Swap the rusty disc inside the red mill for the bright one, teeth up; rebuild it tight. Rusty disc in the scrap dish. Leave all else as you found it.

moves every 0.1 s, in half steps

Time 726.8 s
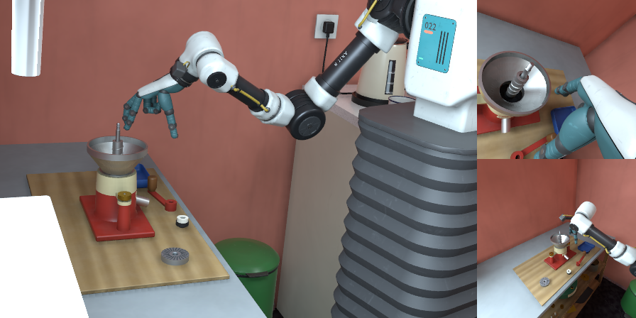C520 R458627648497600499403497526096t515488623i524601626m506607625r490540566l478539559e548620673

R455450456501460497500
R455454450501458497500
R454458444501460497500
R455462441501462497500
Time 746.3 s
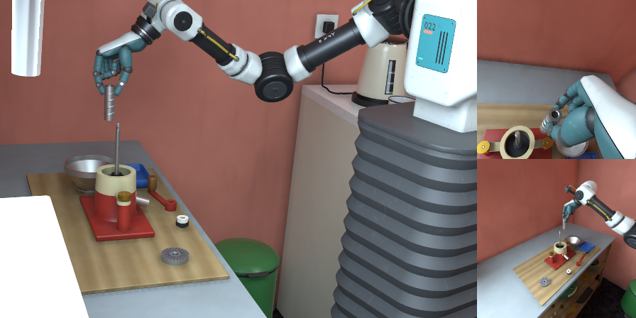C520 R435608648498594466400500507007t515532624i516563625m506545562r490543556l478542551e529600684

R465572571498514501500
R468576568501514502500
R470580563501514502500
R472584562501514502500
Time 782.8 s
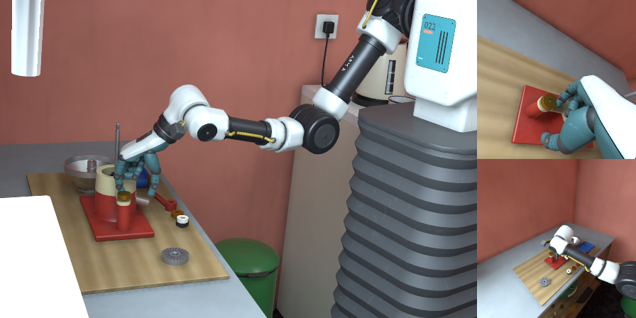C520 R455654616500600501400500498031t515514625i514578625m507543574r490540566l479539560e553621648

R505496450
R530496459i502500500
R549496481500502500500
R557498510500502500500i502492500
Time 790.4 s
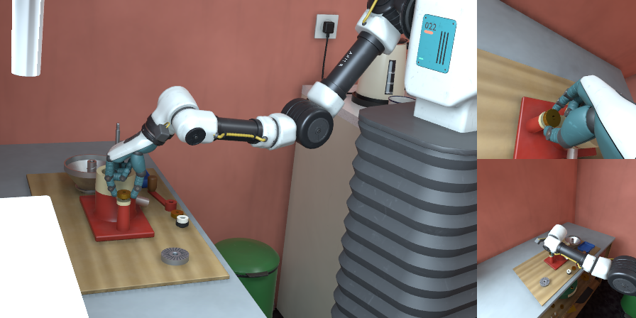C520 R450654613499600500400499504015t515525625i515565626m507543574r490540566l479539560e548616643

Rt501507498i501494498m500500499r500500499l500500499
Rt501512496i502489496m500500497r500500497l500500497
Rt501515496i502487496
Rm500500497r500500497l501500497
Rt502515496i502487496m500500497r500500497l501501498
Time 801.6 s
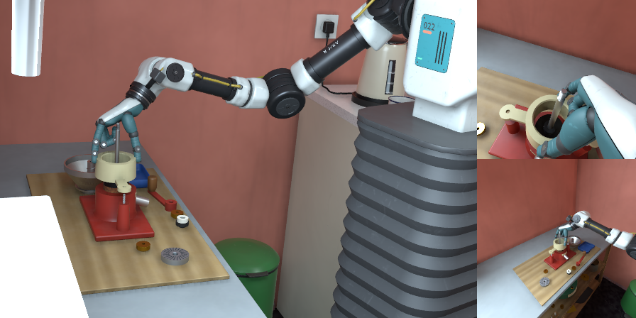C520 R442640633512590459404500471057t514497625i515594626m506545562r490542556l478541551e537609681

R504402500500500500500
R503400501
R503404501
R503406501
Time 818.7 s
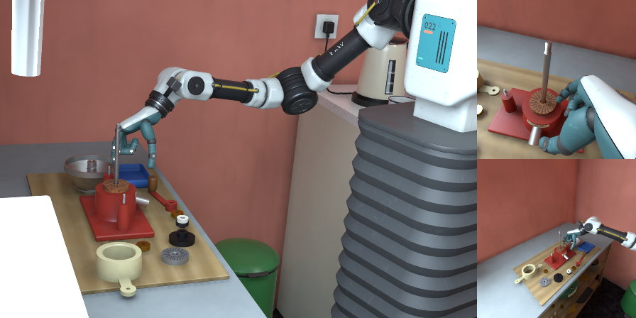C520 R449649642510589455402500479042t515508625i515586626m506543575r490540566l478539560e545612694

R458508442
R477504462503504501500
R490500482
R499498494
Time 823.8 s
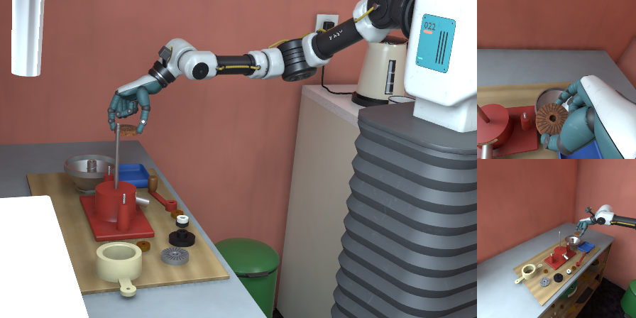C520 R442637672493589454401500515033t515513624i514577625m506545562r490543556l478542551e547595718

R503572584502522499500
R504574581502522499500
R504578575500522500500
R505578561501518502500
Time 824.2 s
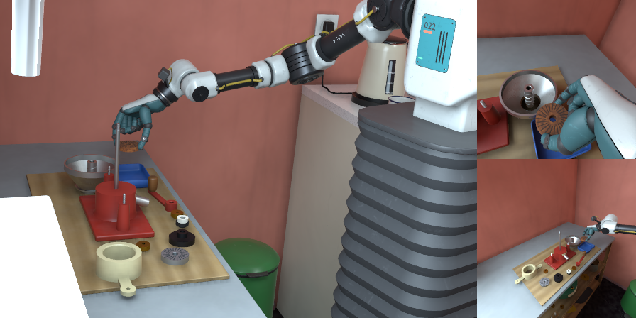C520 R442653688487589456404500529033t515513624i514577625m506545562r490543556l478542551e551597720

R504572546501514502500
R503554527
R501532513
R501514502
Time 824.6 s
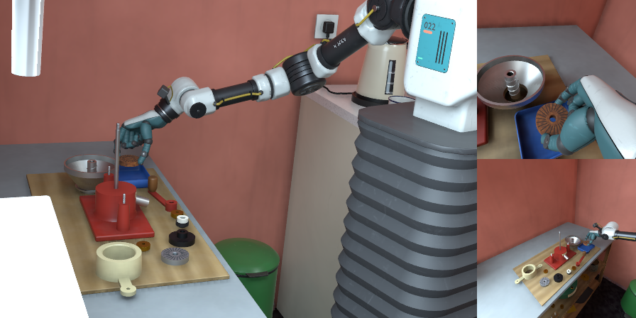C520 R442664694484589456406500533033t515513624i514577625m506545562r490543556l478542551e552603715

R504502498502502499500
hold
hold
hold
R501506497
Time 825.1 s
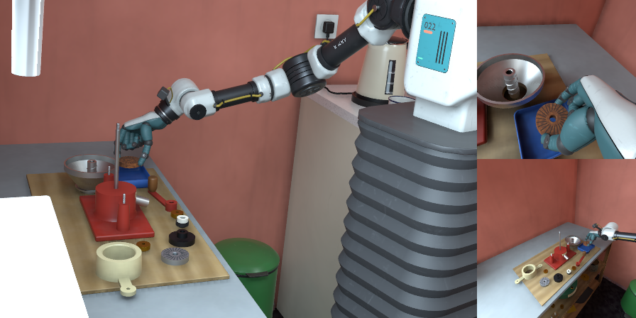C520 R442664694484589457406500534033t515513624i514577625m506545562r490543556l478542551e552604715

R502520495
R502534495
R503540497t503521497
R501532497
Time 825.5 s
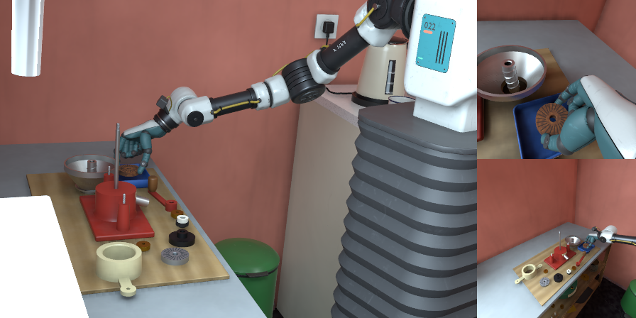C520 R442671693484589457406500534033t515513624i514577625m506545562r490543556l478542551e552608710

R504522498
R502508499
R504504500
hold
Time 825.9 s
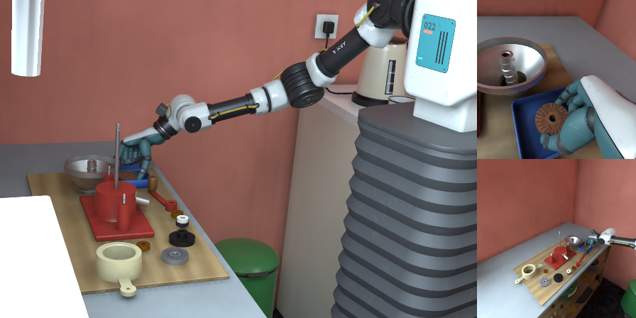C520 R442675693484589457406500534033t516513624i514577625m506545562r490543556l478542551e551609707

hold
R502498499t501516498i502484497
Rt500505500i500494500
Rt500499500i500501500
Rt500497500i500503500
R504498498t500496500i500505500
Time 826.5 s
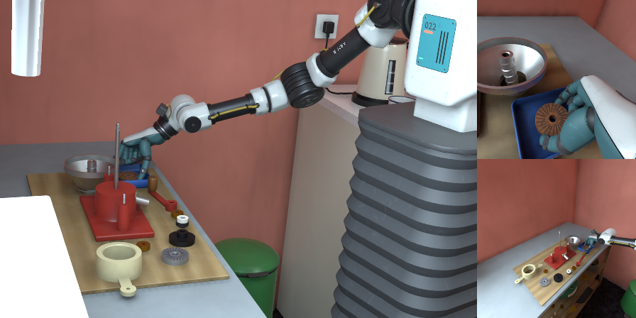C520 R442675693484589457406500534036t516511625i514579626m506545562r490543556l478542551e551609707

Rt499493500i500510500m500499505r500498504l500498504
Ri500510500m500498507r500499504l500499503
Rt499495499i501508499m500499508r500498507l501498506
R501494497t499499500m500499508r500499507l501499506
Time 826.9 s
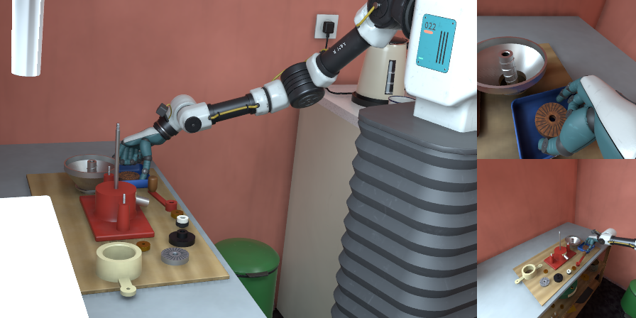C520 R442675693484589457406500534046t516505624i515589625m506544569r490541560l478540554e551609707

R501480497500498500500t500509500i501491500m500500504r500499504l501499504
R503462497t500514500i500487500m500500501r500500501l500500501
R505450496t500509500i500491501
R511450491500498500500t500497500i500503500m500500501r500500501l500500501
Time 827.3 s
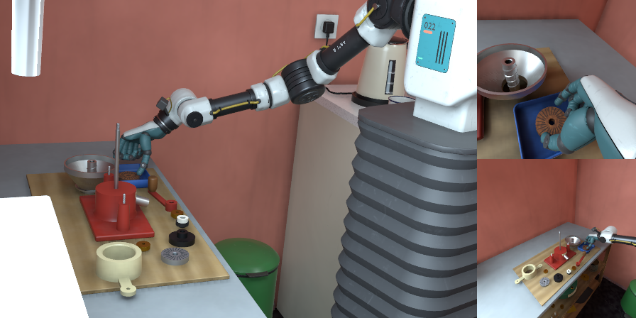C520 R442670693485589457406500533030t515516624i515579625m506544573r490541564l478539558e552607711

R528456468500492500500t500490500i500510500
R548464445500484500500t500490500r500500502
R566474426500478500500
R573478416500476500500
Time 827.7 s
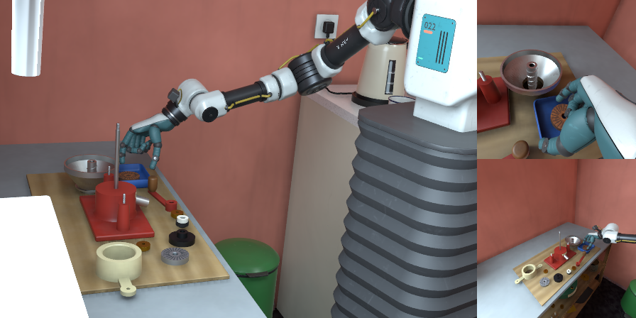C520 R450663684489589456403500524045t515506625i515588625m506543574r490540566l478539559e557603719

R577482410500474500500
R576482409500474500500
R573486406499472498500
R568490401499472498500
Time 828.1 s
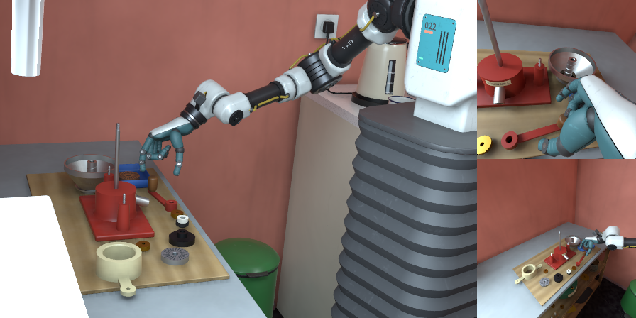C520 R466660666496589455400500507046t515505624i515588625m506543574r490540566l479539559e564603723

R558496397499472498500
R549500392500472500500
R538504386500472500500
R528506383500472500500
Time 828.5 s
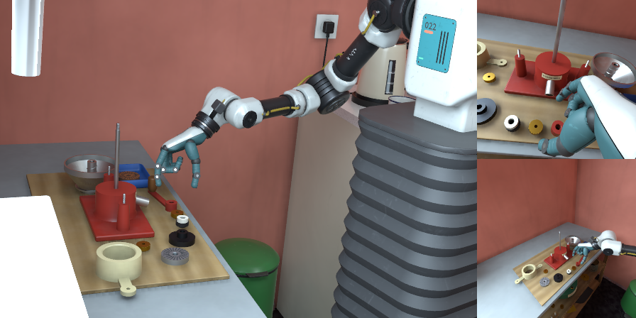C520 R477660645505589455401500488046t515505624i515588625m506543574r490540566l479539559e569615711

R517512382499472498500
R510516382500474500500
R506518382500474500500
R504520383500474500500
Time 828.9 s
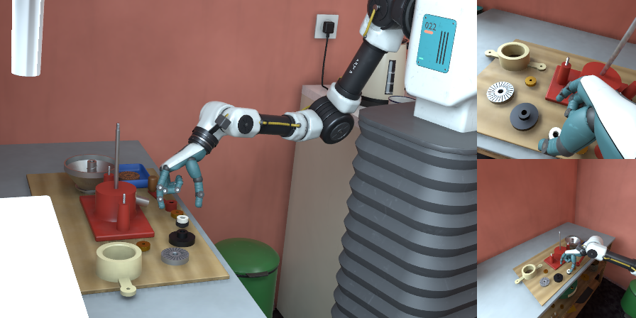C520 R480664622514589457405500470046t515505624i515588625m506543574r490540566l479539559e568627687

R503520381500474500500
R504518383500474500500
R504516392500476500500
R502514403500480500500
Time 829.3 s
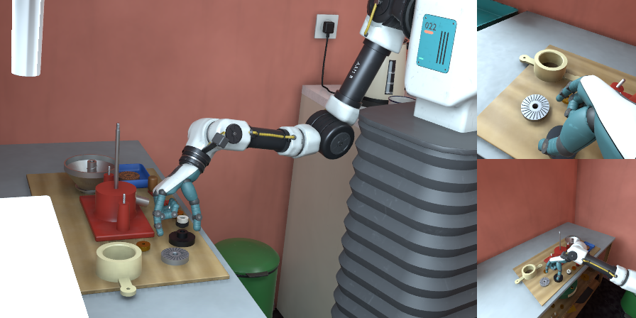C520 R481668599522589460412500453046t515505624i515588625m506543574r490540566l479539559e565628663

R503510431501486502500
R503504455501490502500
R503500481
hold
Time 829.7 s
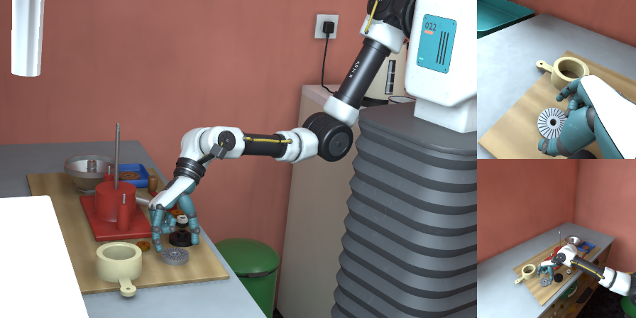C520 R481670588525589462416500446046t515505624i515588625m506543574r490540566l479539559e562626654

hold
R502496499
hold
R500504500
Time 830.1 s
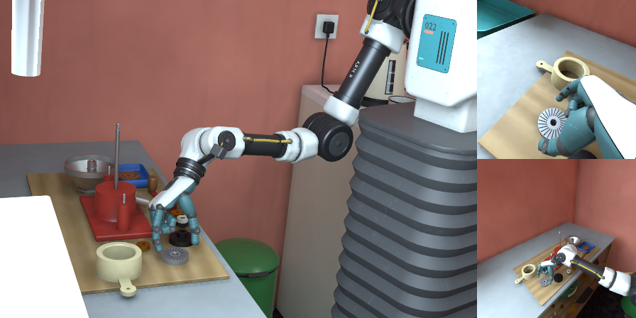C520 R481670588524589462416500446046t515505624i515588625m506543574r490540566l479539559e562626654

R497516503498502501500
R495526504
R499528503
R500520500500500500500
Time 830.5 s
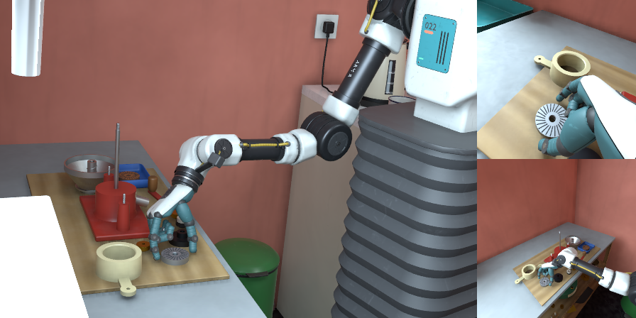C520 R480675589524589461415500447046t515505624i515588625m506543574r490540566l479539559e562626654

R502508499
hold
hold
Rt500512500i500488500
hold
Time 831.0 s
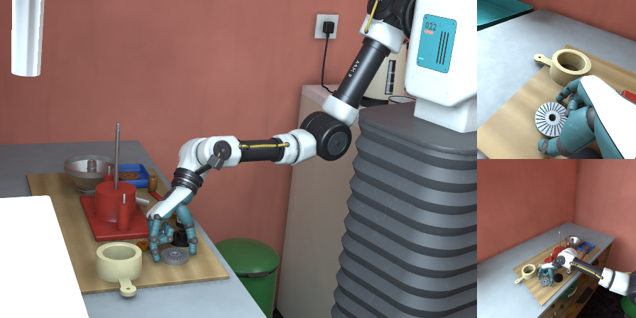C520 R480676589524589461415500447044t516505625i515586625m506543574r490540566l479539559e561626654

Rt500512500i500488500
Rt499510500i499500500
Rt499505499i500494499m500500499r500500499
Rt499512499i501486498m500500497r500500497l500500497
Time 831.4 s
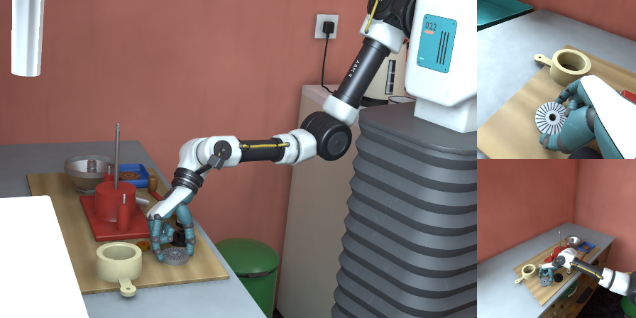C520 R480676589524589461415500447033t516513625i515580625m506543574r490540566l479539559e561626654

Rt500517497i502478496l501500497
Rt500518497m500500497r500500497
Rt500522497i502478496m500500497r500500497l501501498
Ri503479496m500500497l501500498
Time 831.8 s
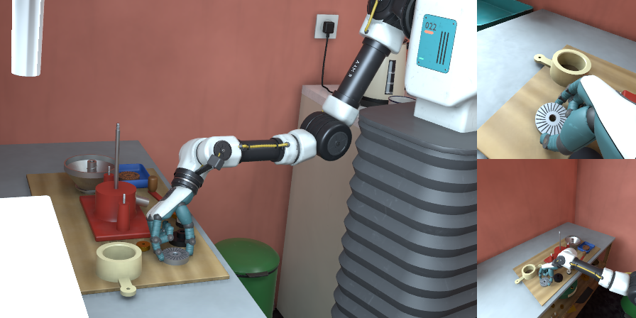C520 R480676589524589461415500447032t516513624i515577625m506544570r490540562l479540556e561626654

Rm500500497r500500497l500500498
Rm500500497r500500497l500500498
hold
R502496499t500521496m500500497r500501497l500501498
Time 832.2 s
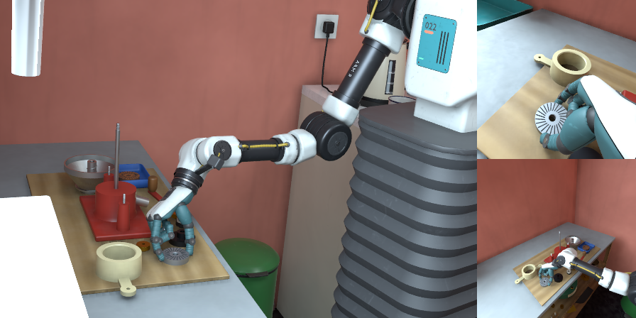C520 R480676589524589461415500447032t516513625i516577625m506544566r490540559l479540553e561626654

R502486499
R499468503
R488438514m500501498r499501499l500501499
R477416527500502500500
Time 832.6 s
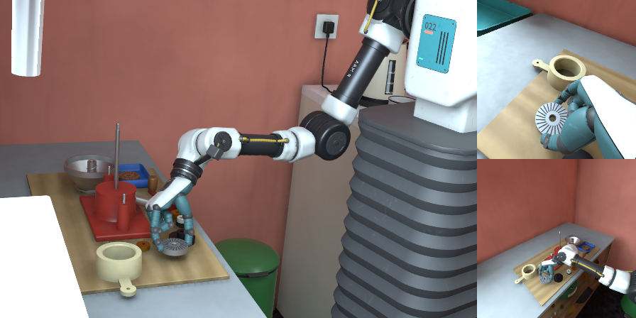C520 R479669591524589461415500447032t515513624i516577625m506544563r490542557l478541552e561626655

R469402539500504500500
R465400545500504500500r500501499
R462400549500504500500
R460402550500504500500
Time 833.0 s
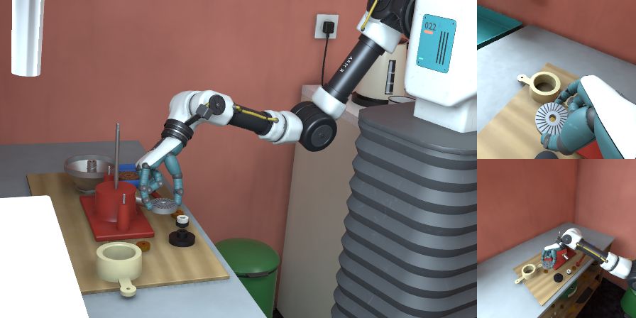C520 R471650600523589461414500450032t515513624i516577625m506545563r490542556l478542551e554623663

R462402549500504500500
R462402549500504500500t503522497
R460402550500504500500
R459404552498504501500
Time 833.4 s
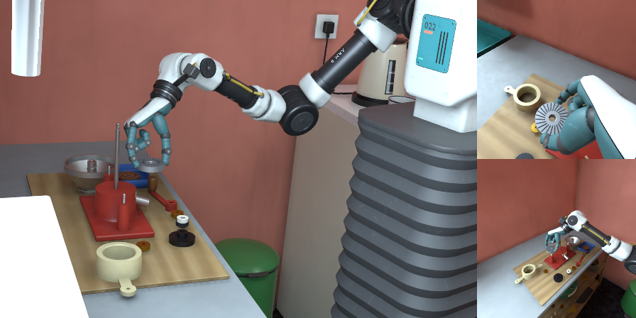C520 R462631610522589460412500452032t516513625i516577625m506545563r490543556l478542551e544617671

R458408555498504501500
R455414558500506500500
R449424563500506500500
R446440567500504500500
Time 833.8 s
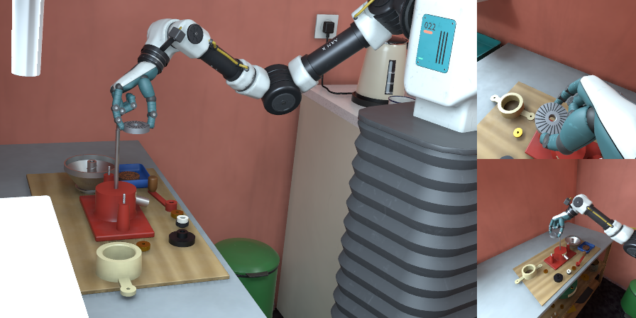C520 R452616622520589459411500455032t516513625i516577625m506545563r490543556l478542551e534607680

R447466569500504500500
R451488563500504500500
R467508545
R483512522
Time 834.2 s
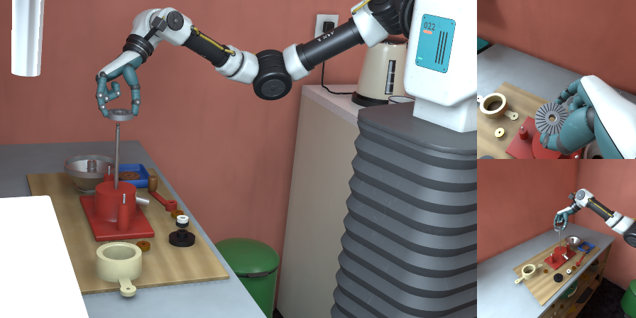C520 R443615633520589458410500457032t516513625i516577625m506545563r490543556l478542551e529599684

R497508508
R503500501501502502500
hold
hold
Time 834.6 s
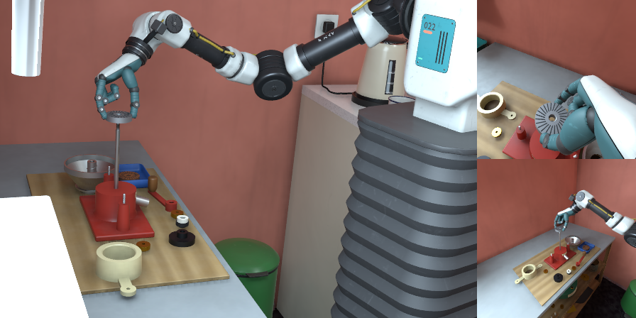C520 R443616633519589458409500458032t516513625i516577625m506545563r490543556l478542551e529599685

hold
R502500499
R500504500502498499500
R501512502
R503518501
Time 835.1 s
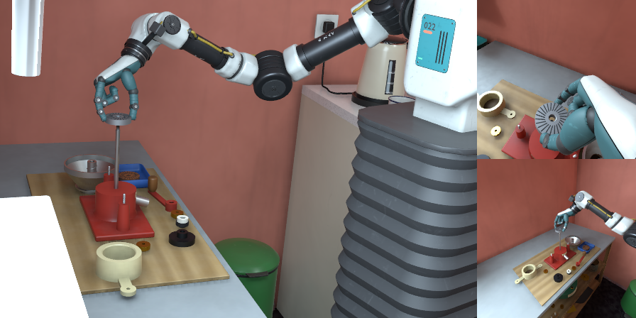C520 R442618633520589459410500457032t516513625i516577625m506545563r490543556l478542551e529599684

R504522500
R504524498
R504538498
R504552498
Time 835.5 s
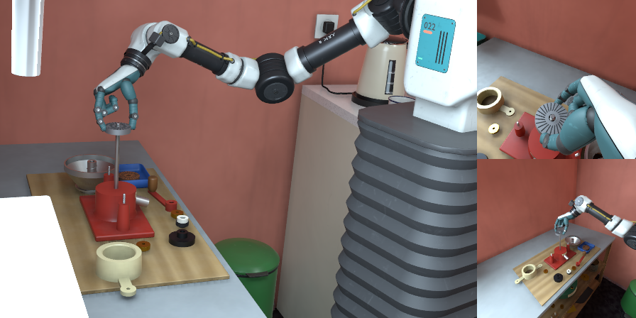C520 R442624633520589459410500457032t516513625i516577625m506545563r490543556l478542551e530601684

R503566501
R503574501
R503580501
R504580498
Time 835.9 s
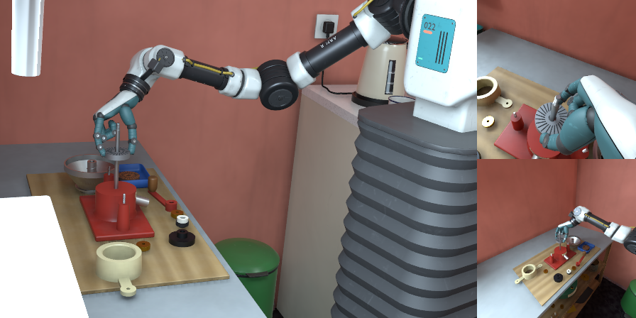C520 R442640633520589459410501457032t516513625i516577625m506545563r490543556l478542551e533605681

R502574499
R504568498
R503550501
R504530500
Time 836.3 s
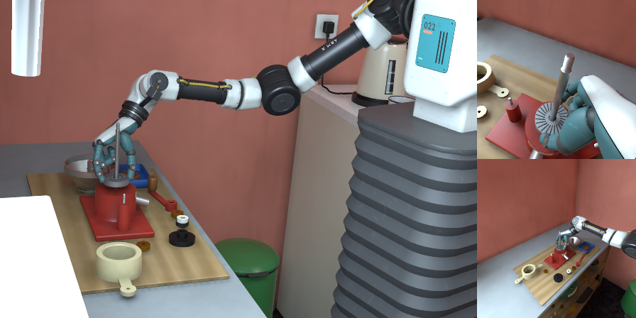C520 R442655633520589459410501457032t517513625i516577625m506545563r490543556l478542551e533607677

R503512501
R502504499
R502498499
hold
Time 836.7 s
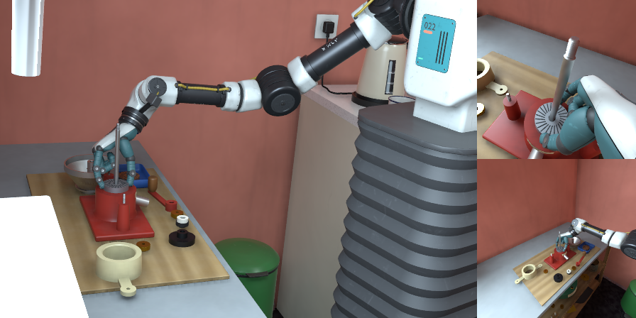C520 R442657633520589459410500457032t517513625i516577625m506545563r490543556l478542551e533607676

hold
R504498500t500511499i500489499
Rt499500500i500500501
Rt500498500i500502500
Rt500496500i500504500
Rt500491499i500511499m500499503r500499502l500499502
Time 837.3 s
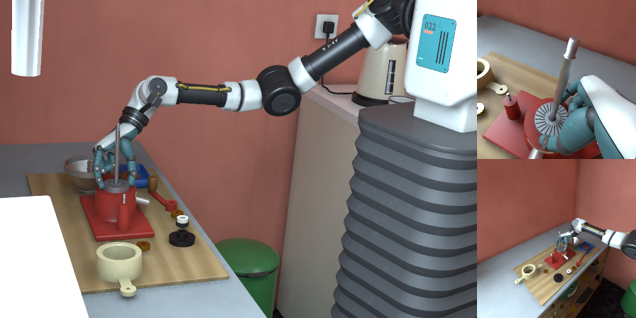C520 R442657634520589459410500457036t516510625i516579626m506545563r490543556l478542551e533607677

Rt499491499i500513499m500499506r500497503l500499504
Rt499495500i500512499m500500507r500498506l500499503
Rt499500500i499507499m500500506r500499504l501498503
R504486498t499501500i499501500m500500505l501498503
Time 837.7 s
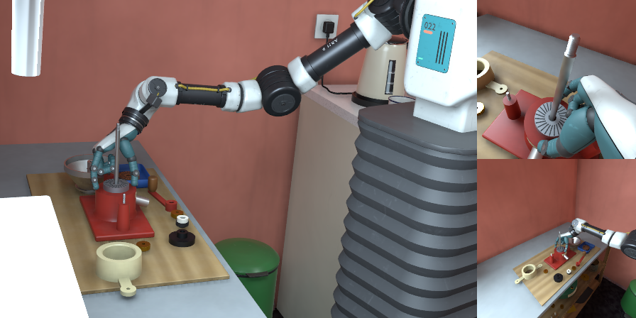C520 R442658634520589459410500457050t515503624i515593625m506544570r490540561l478540555e533607676

R504468498i500498501m500500504r500500502l501499503
R504440500i500497501r500500502
R504410500r500500502l500500502
R505390502r500500502
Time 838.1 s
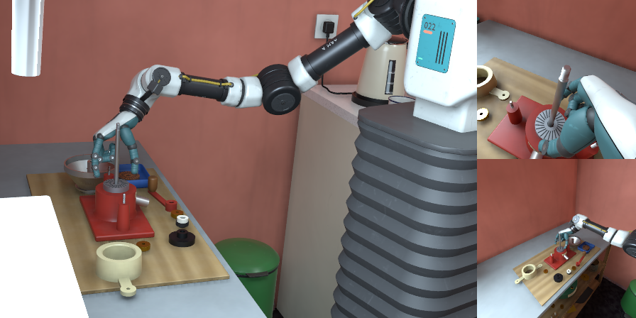C520 R442647634520589459410500457048t515504624i515590625m506544574r490540564l479539558e534606680

R511382504r500500502
R516380506
R523378512
R535388520
